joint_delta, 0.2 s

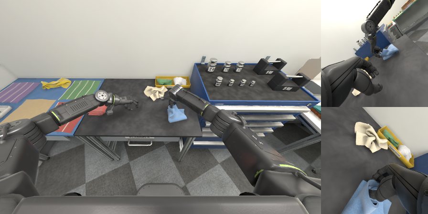R joints 59 13 -69 55 42 -65 44, 631 -77 845, -24 0 -97, 97 -1 -24, 18, tips 13 24 104, 20 55 105, 5 55 105, -8 34 56, -18 33 50. L joints 61 50 -80 81 124 -36 -66, 568 171 913, 13 -28 -95, -40 87 -31, 22, tips 13 -22 104, 20 -57 105, 5 -57 105, -8 -34 55, -18 -33 50. Torso joints 781. Base. Head 0 50. Camera 132 1 1447, 64 0 -77, 0 -100 0

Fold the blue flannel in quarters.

R503489500485499504497499t500500500i500500500m500500500r500500500l500500500 L500500500500500500500499t500501500i500499500m500499500l499500499 B500500500 E501500
